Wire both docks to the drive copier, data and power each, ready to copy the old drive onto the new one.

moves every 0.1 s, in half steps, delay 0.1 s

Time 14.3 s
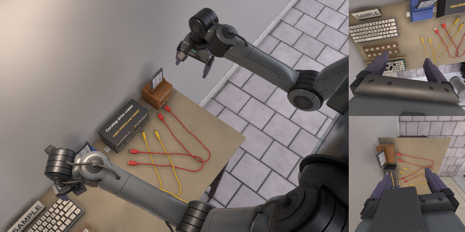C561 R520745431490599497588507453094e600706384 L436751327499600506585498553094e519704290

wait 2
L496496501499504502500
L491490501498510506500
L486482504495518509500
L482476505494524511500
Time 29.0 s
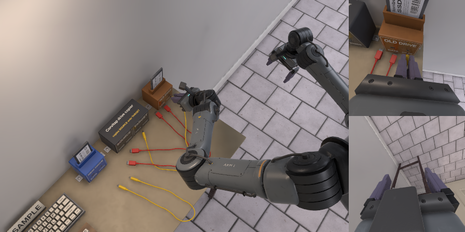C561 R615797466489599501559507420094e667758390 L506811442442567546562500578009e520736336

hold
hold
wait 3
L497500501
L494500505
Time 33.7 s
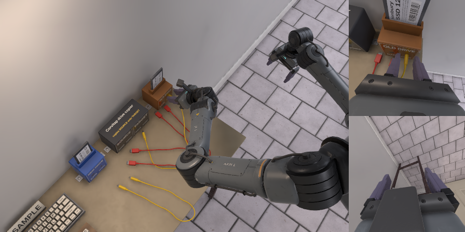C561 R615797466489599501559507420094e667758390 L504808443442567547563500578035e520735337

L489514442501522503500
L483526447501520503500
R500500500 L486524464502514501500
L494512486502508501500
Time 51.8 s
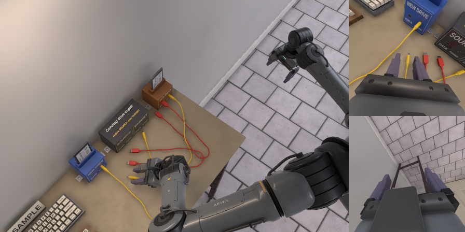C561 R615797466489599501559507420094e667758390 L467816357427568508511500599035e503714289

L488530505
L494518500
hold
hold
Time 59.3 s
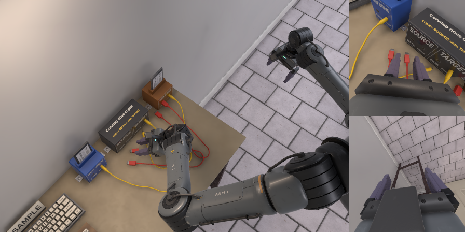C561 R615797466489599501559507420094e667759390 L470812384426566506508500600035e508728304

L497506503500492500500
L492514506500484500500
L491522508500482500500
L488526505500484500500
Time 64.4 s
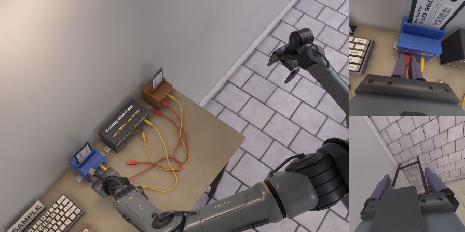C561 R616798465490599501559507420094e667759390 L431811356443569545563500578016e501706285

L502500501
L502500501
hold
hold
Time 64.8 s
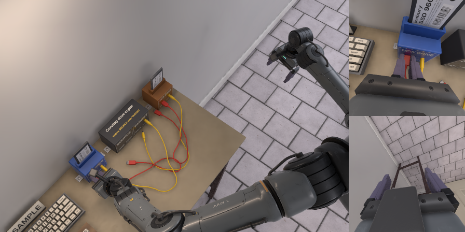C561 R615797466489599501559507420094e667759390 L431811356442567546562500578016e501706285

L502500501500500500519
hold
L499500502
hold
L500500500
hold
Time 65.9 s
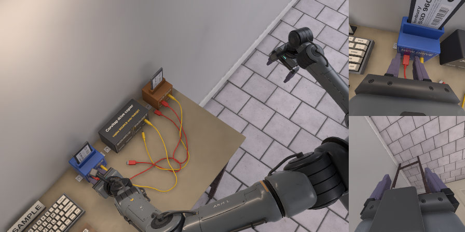C561 R615797466490599501559507420094e667759390 L433810356442567546562500578035e501704284

L559478546500524500497
L568490570500530500500
L571498579500534500500
L571502581501536498500
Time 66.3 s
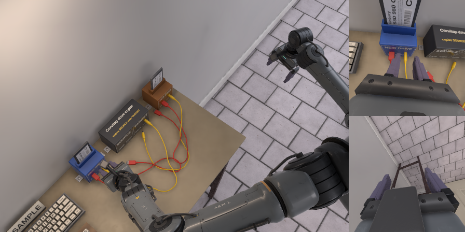C561 R615797466489599501559507420094e667759390 L444804364450567555574500567035e500699281

L571504581501536498496
L571508581502534501500
L570514579500534500500
L565522573500532500500
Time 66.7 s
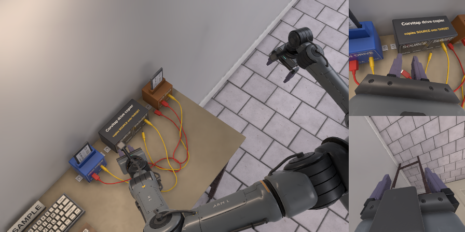C561 R615797466489599501559507420094e667759390 L460805382466567567589500545028e501704285

L559526567500530500500
L545526550500522500500
L530520532500514500500
L515510513500508500500
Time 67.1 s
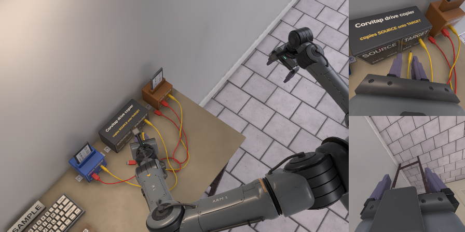C561 R615797466490599501559507420094e667759390 L473810396481567572597500525028e502712292

L505502504
hold
hold
L498512508
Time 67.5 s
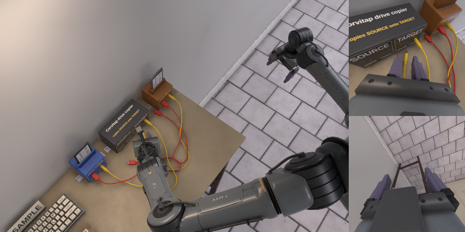C561 R615797466489599501559507420094e667759390 L475812398484567573598500521028e502714293

L495522515
L498526518
L497526516
L496524511
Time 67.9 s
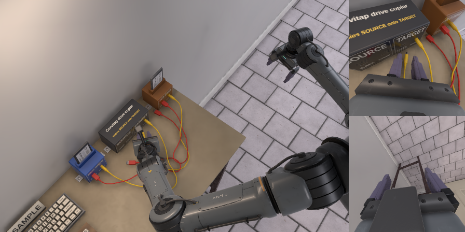C561 R615797466489599501559507420094e667759390 L475816401484567573598500521028e503718297

L497518510
L498510506
hold
hold
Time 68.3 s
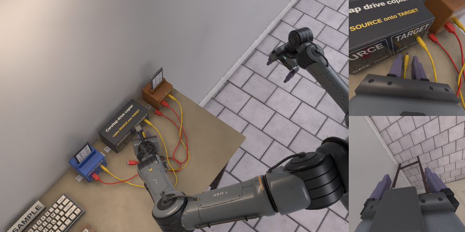C561 R615797466490599501559507420094e667759390 L474820403484567573598500521028e504721300

L501500498500498500472
hold
hold
hold
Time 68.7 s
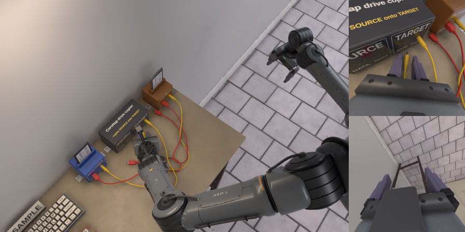C561 R615797466489599501559507420094e667759390 L474820403483567573598500522028e505721300

hold
hold
hold
hold
L509484490500496500500
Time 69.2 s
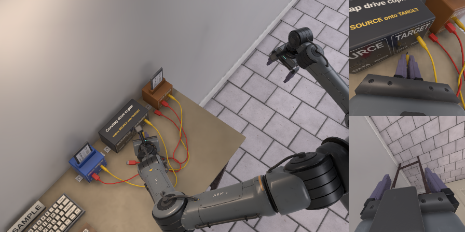C561 R615797466489599501559507420094e667759390 L474820403483567573597500522010e505721300

L515468480500490500500
L510466474501482498500
L506474475501476498500
L497484482500474500500e495484488
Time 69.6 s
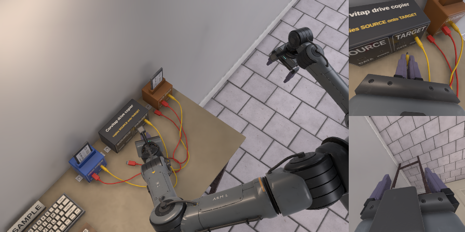C561 R615797466489599501559507420094e667759390 L476815399478567571595500530010e503717294

L490494486500472500500
L485496489500472500500
L486498485500472500500
L486498485499472502500
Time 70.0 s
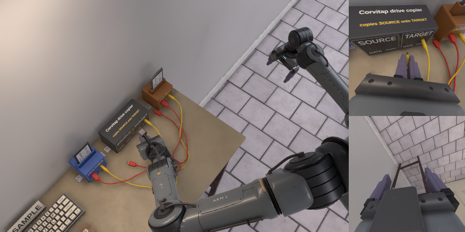C561 R615797466489599501559507420094e667759390 L474812395464567565587500549010e503715293

L485498487499472502500
L485498487500472500500
L485498487500474500500
L487498489498476499500
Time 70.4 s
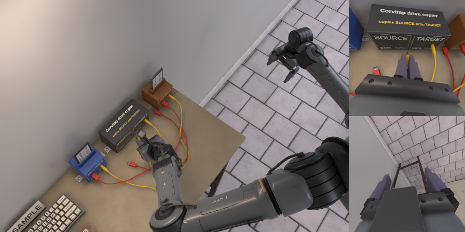C561 R615797466489599501559507420094e667759390 L471812392450566556574500567010e503717293

L485498493500478500500
L480498502500486500500
L480500510500494500500
hold
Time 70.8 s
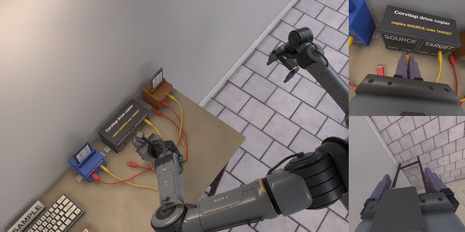C561 R615797466490599501559507420094e667759390 L467811391442567547563500577010e504718294

L497500503
hold
hold
hold
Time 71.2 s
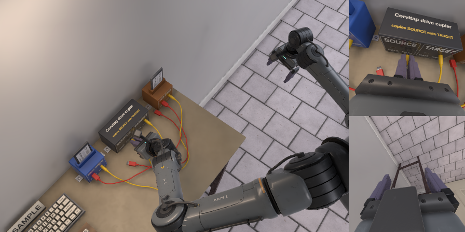C561 R615797466489599501559507420094e667759390 L466811392442567547563500578010e504719295

hold
L497498503
L494498506
L494498506
L494500505
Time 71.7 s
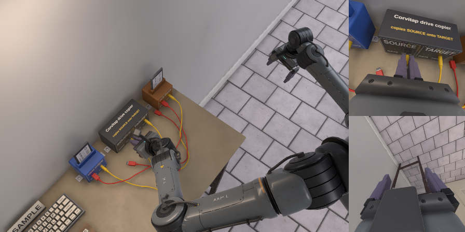C561 R615797466489599501559507420094e667759390 L465811393442567547563500578010e504719295

L492500506
L491498508
L486496512
L478492518
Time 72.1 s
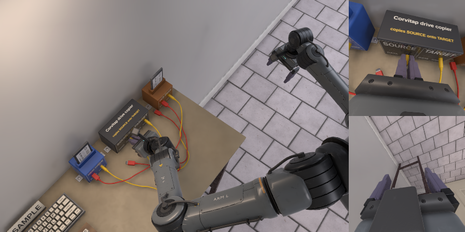C561 R615797466490599501559507420094e667759390 L464811393442567546563500578010e504720296

L469488524
L466484527
L472484523
L473484521
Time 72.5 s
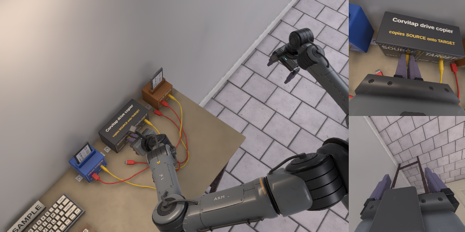C561 R616798465490599501559507420094e667759390 L463811395444569545563501578010e504720298

L486490510
L500498500
L503500499
hold
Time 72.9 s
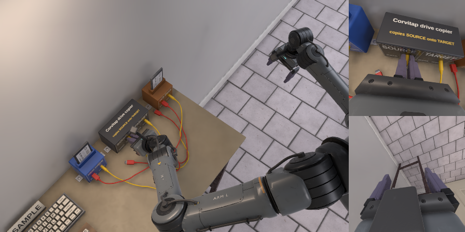C561 R615797466489599501559507420094e667759390 L463811395442567546563500578010e504720297

hold
L502500501500500500525
L499500502
hold
hold
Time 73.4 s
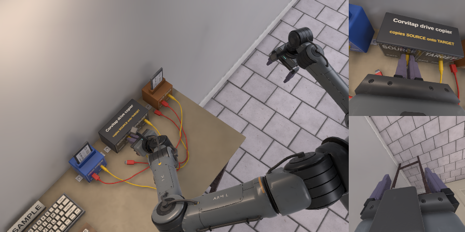C561 R615797466489599501559507420094e667759390 L463811395442567546563500578016e504720297

hold
hold
hold
hold
L511480491
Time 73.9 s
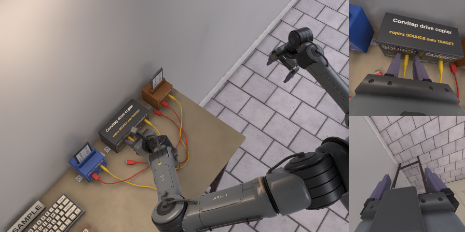C561 R615797466489599501559507420094e667759390 L463811395442567547563500578035e504720297

L521464481500498500500
L517470472500486500500
L511486466500474500500
L506500466500468500500
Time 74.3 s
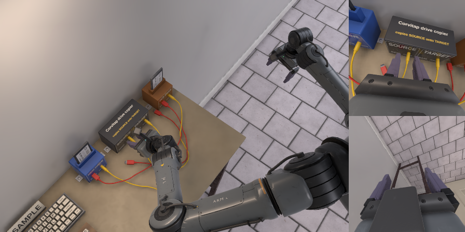C561 R615797466489599501559507420094e667759390 L466805390439567542557500582035e503716293

L503510465500466500500
L500514466500466500500
L498514466500466500500
L500514466500464500500
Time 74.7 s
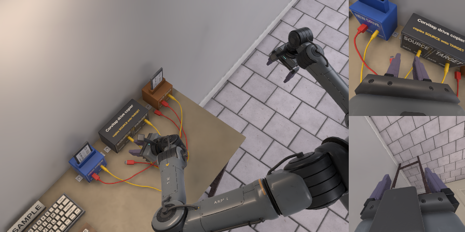C561 R615797466489599501559507420094e667759390 L466808382430567525534500594035e505719293

L500514466500464500500
L502514467500466500500
L501512469498470499500
L502510475499476497500
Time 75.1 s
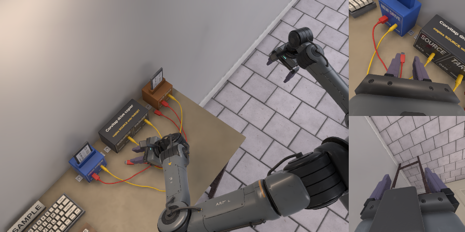C561 R615797466489599501559507420094e667759390 L466811375426567506508500600035e508725294

L501508484500484500500
L501504492500492500500
hold
hold
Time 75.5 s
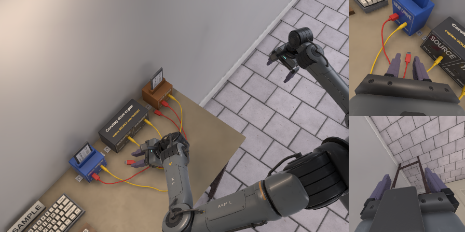C561 R615797466489599501559507420094e667759390 L467812372426568498498500600035e511730294

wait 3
L501500503
hold
L499500502
hold
hold
L490518505500506500500
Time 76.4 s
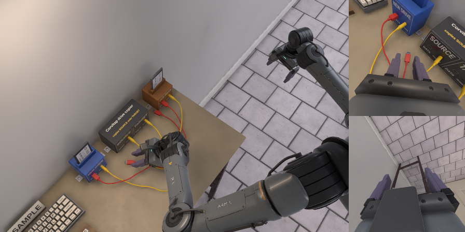C561 R615797466489599501559507420094e667759390 L467812372426568498498500600035e511730295

L480534510500510500500
L477534505499508502500
L485530502
L494518500
